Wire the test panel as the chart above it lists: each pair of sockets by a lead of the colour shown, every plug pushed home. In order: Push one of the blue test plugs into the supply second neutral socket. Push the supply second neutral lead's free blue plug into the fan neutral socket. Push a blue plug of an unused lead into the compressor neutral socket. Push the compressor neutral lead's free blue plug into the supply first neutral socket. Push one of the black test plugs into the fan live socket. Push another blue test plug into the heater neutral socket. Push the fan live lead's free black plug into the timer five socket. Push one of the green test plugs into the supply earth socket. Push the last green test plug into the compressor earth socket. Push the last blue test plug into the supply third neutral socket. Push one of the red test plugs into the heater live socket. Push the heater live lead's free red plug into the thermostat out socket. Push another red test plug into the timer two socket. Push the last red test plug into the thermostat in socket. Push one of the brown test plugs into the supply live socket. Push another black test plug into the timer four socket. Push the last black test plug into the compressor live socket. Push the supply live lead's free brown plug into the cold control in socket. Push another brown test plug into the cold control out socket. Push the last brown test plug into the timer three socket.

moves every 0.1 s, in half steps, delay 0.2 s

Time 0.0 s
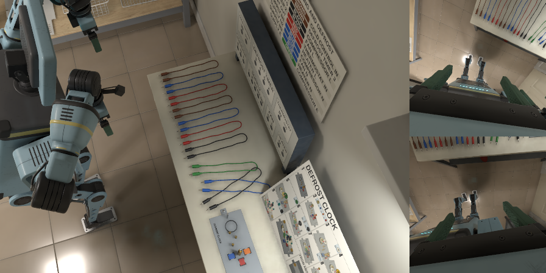C565 R415802408500600500544500410110e398763335 L404782475500600501544501410110e356764522

hold
R499494498 L499492498
R497478500e509488496 L496476498502500499500e492478496
R496458498500500497500e512472496 L493458498e488458494
R496448498e505460496 L496448498500500497500e490452493
R497450500e502458499 L500450500e494458492
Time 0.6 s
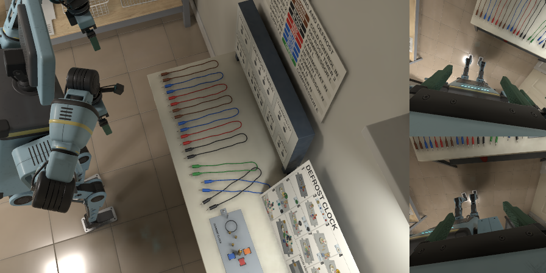C565 R414796408501600500544500410110e399760334 L403776474500600501544501410110e355759520

R501458502e500458500 L501458502e495460494
R504472502e502460499 L504472502500500503500e496464498
R507488502500500503500e504468499 L508490504e498474504
R507500502e506486501 L508502501498500501500
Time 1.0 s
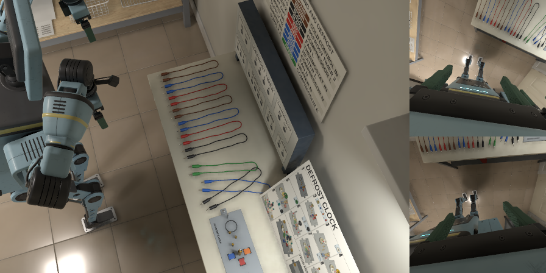C565 R414787408501600500544500410110e399751334 L403767475500600501544501410110e354750519

L504506502
hold
R497496500
hold
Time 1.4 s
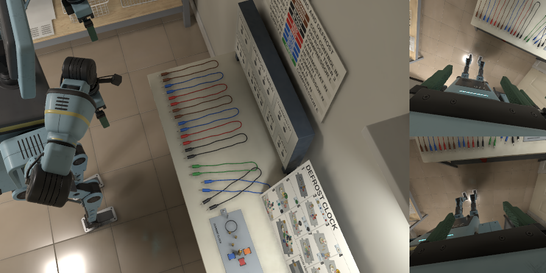C565 R415787408500600500544500410110e400749334 L404768475499600500544501410110e354749520

B500499500
B502497499
L502500499 B504493498
B505489497
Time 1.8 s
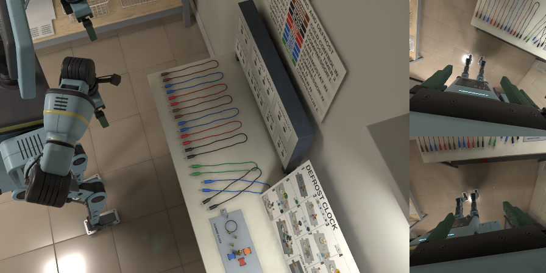C565 R415787408500600500544500410110e400749334 L404767475500600500544501410110e355749519

B506486497
B508483496
B510480495
B511477494
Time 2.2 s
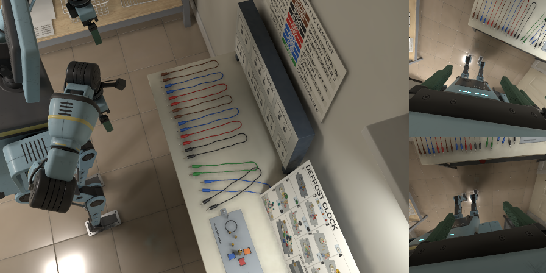C565 R420787403500600500543500410110e404749329 L410767470500600501543501410110e361749515

B512475493
B513472493
B515470492
B516468492
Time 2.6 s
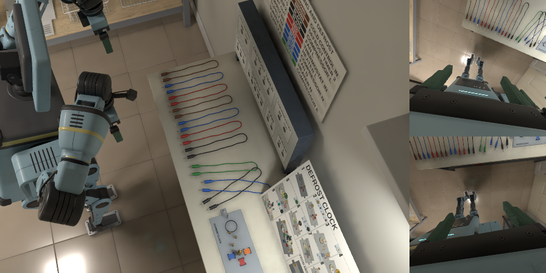C565 R429787393500600500541500409110e412749320 L421768460500600501541501409110e372749506

B516466492
B517464491
B517464490
B518463490
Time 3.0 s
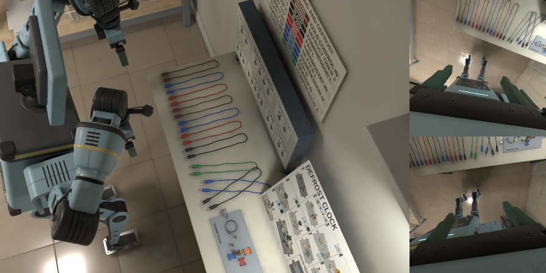C565 R442787380500600500539500408110e422749307 L435768448500600501539501408110e387749495

B518462491
B518462491
B518461490
B518462490
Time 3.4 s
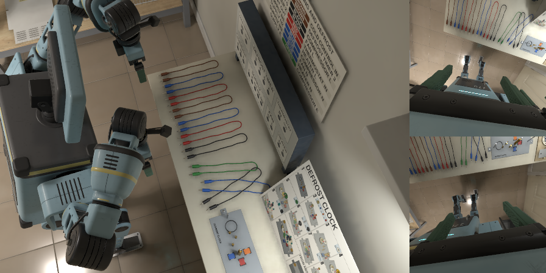C565 R455787365500600500536500407110e433749293 L450768433500600501536501407110e404749481

B518463490
B517464491
B517465491
B516466491
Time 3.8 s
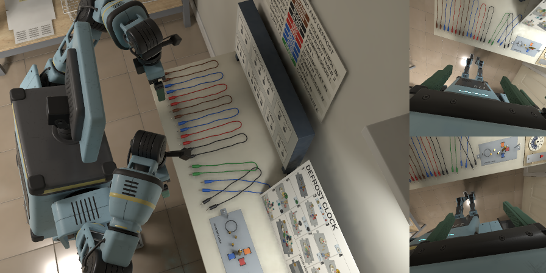C565 R467787350500600500533500406110e443749278 L464768417500600501533501406110e420749467

B515468492
B514470493
B513473493
B512476493
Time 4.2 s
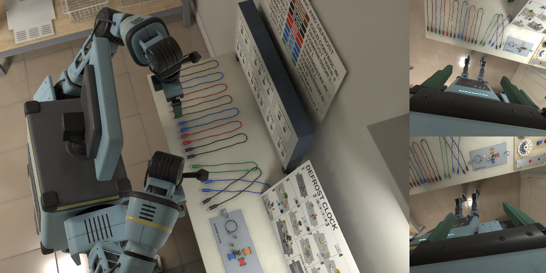C565 R479787334500600500530500405110e452749265 L478767402500600501531501405110e433749455

B511478494
B509481495
B508484496
B506487497
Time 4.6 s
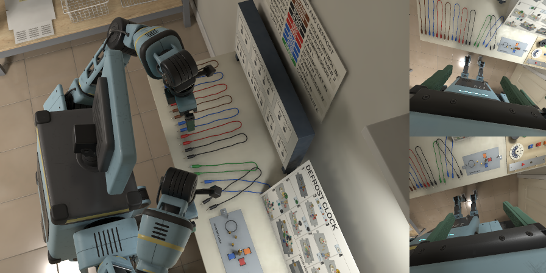C565 R485787326500600500529500404110e458749256 L485768394500600501529501404110e442749446

B505490498
B503494499
hold
hold
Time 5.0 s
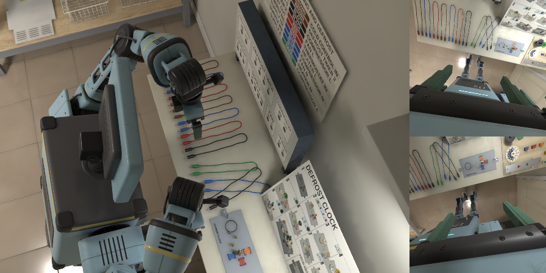C565 R488787322500600500528500404110e460749252 L489767390500600501529501404110e446749442

hold
hold
hold
hold
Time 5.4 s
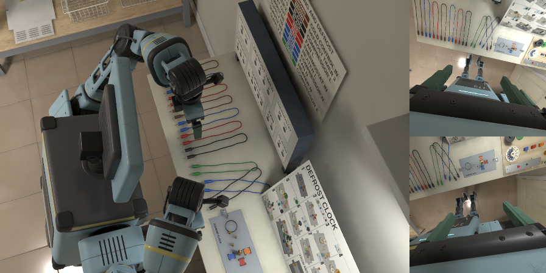C565 R488787323500600500528500404110e460749252 L488767390500600501529501404110e446749443

hold
L498500497497500500500
L498502491493502500500
L499504486490502503500
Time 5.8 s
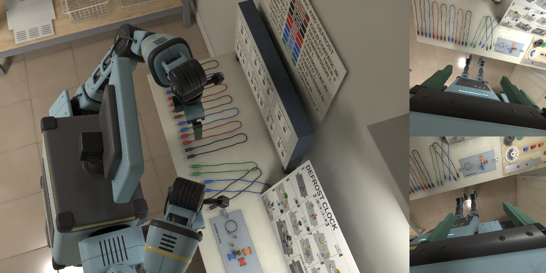C565 R488787322500600500528500404110e460749252 L488767390500600500529500404110e446749443

L500504480485502504500
L498504474482502503500e503506508
L496504471479504506500e503506510
L492502466475504506500e505510514
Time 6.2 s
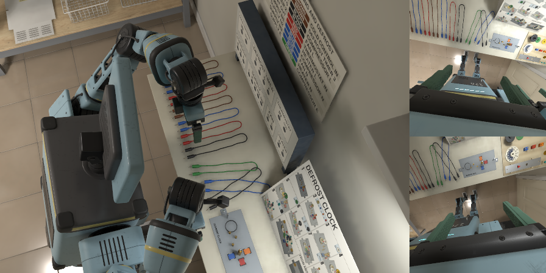C565 R488787322500600500528500404110e460749252 L488768385498599489527490404110e447751444

L491500462470502507500e508514517
L490498457467502510500e509518518
L488490454464502512500e509518518
L484484452461500514500e510520520
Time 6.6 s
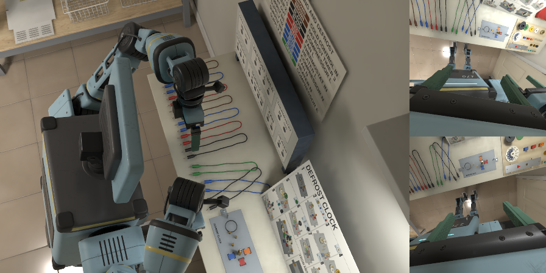C565 R488787322500600500528500404110e460749252 L486769377492594468526471408110e449753447

L482478453458498517500e511522524
L482468453455498516500e509524526
L482458456453496520500e509526526
L483450460450494527500e512530526
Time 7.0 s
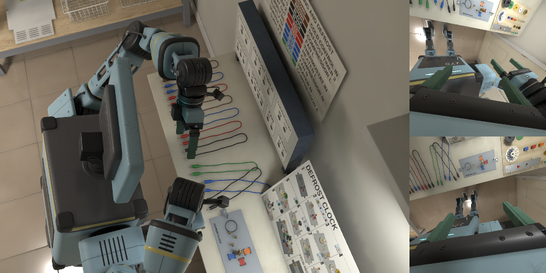C565 R488787322500600500528500404110e460749252 L483764366483578440531446422110e451758452

L485438466449492528500e512532529
L491432474448490531500e509530528
L495424484446490535500e507532530
L504418495447488540500e509536528
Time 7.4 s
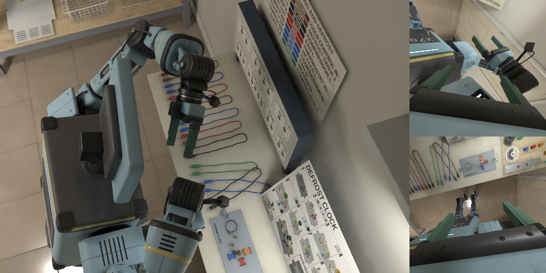C565 R488787322500600500528500404110e460749252 L480751358475545414549429449110e453764458

L513412508448486544500e507538530
L523414518449486548500e504540532
L536418531448484551500e506538528
L548424541451484554500e501542532
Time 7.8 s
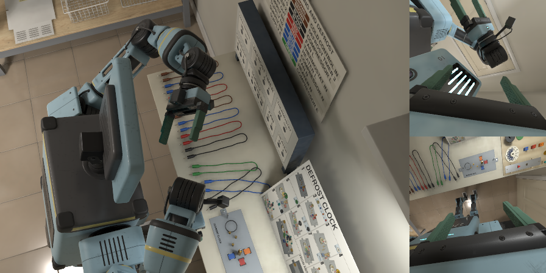C565 R488787322500600500528500404110e460749252 L482732359478499402575436484110e454772464

L560436550455484556500e503544528
L569446556458482557500e499542528
L579464558460480560500e499538526
L583480558464480559500e497534522
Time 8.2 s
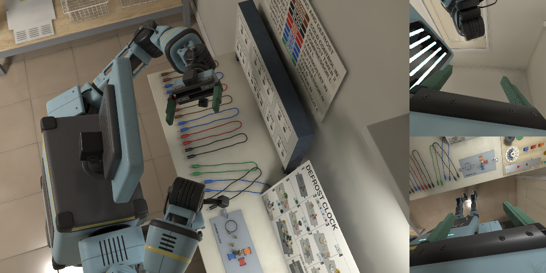C565 R488787322500600500528500404110e460749252 L495718369500460409595472513110e454781471

L589502556470478560500
L590516553476476558500
L590536547480476557500
L584550542485474554500e500524510
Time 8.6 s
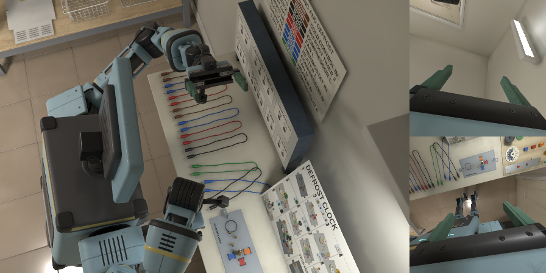C565 R488787322500600500528500404110e460749252 L514717382537447423593521531110e454787475

L578564537492474553500e502520506
L570576530500474553500e501514504
L560582527503474550500e501508502
L551592524507474550500e501508502
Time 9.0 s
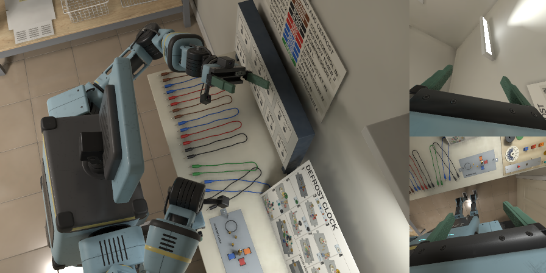C565 R488787322500600500528500404110e460749252 L531730391569464438569557544110e454792477

L542600523512476549500e500506503
L531604524514478549500e502502499
L520608527518480547500e500502500
L510612530520482547500e498506504
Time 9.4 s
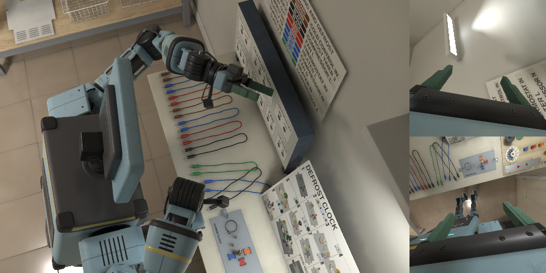C565 R488787322500600500528500404110e460749252 L540752396587498451535573559110e454793477

L500624537523484550500e500508503
L492630543526486551500e498512507
L483632550528488551500e493512510
L470640560530490553500e489518516
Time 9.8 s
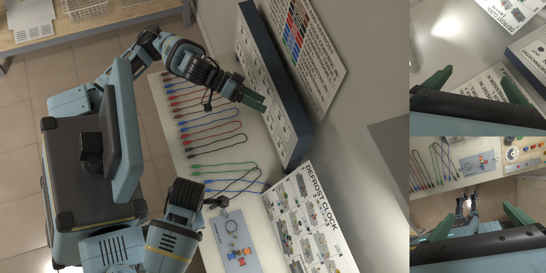C565 R488787322500600500528500404110e460749252 L540779404586537465500569572110e453795478

L457644570529494556500
L447656580531496562500
L432652586531502564500
L414654589526506568500e468526531
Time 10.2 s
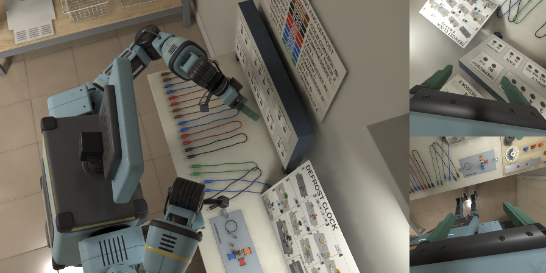C565 R488787322500600500528500404110e460749252 L531811420563576482470544585110e450800482

L403642588518508567500e464526532
L397626580512510563500e463528530
L397606570507512560500e465526526
L400590560504512555500e465524524
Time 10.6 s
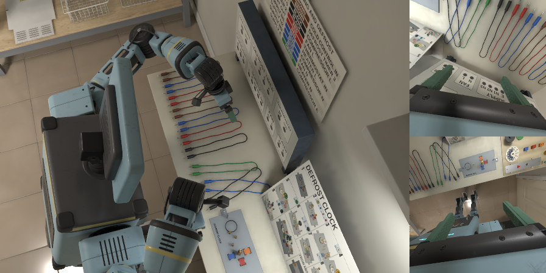C565 R488787322500600500528500404110e460749252 L509842438517598492461514591110e442806489

L407570552499510548500e466520521
L414556542495510544500e469518518
L425544534495508536500e474516515
L436534528494506529500e477514512
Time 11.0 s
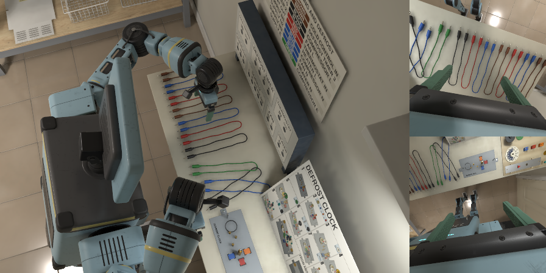C565 R488787322500600500528500404110e460749252 L488859449479597491466501594110e434811494

L448524521494504525500e480508510
L456520515496504521500e485506506
L470510510497504512500
L484506505498502507500
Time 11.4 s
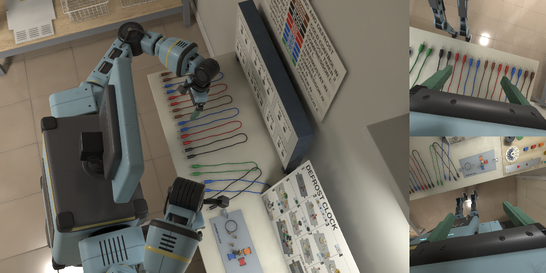C565 R488787322500600500528500404110e460749252 L475865454460591488470500595110e429813496

hold
hold
hold
R508504504509496498500 L500512500500500500460
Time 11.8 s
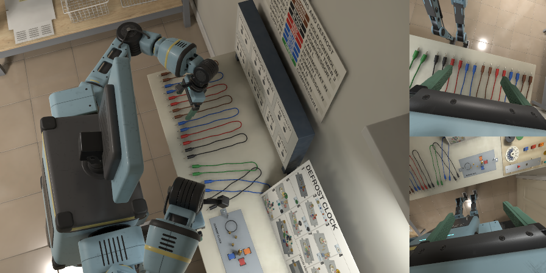C565 R488787322500600500528500404110e460749252 L473866455457589487471500596110e429814497

R518512507519492498500 L500530500498500501460
R534522509533488500500 L499554498500500503460
R548528514546486501500 L499572498500498503460
R552534516554484502500 L499580498500498503460
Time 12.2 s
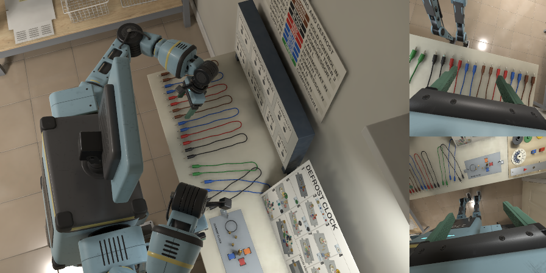C565 R492790324500599514533514407110e463754247 L473872455456589486471500596074e429817496

R553534518555484504500 L499576498500500503463e508526494
R557534520556486508500 L499558498e508518494
R559536518557488512500 L498538501e505512496
R556536518555490514500 L498518501500500500500
